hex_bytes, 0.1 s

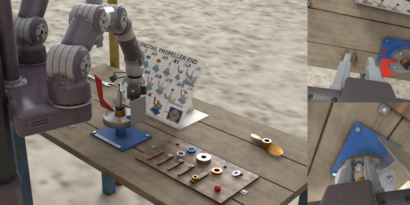R -74 839 1732, 0 100 0, -10 0 -99, 22. L -243 638 1973, 0 100 0, 71 0 -71, 30. Base. Camera 945, 0 42 91, 100 0 0

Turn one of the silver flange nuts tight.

8067F48037F87FE519C3C800800800800800800ADB800800800
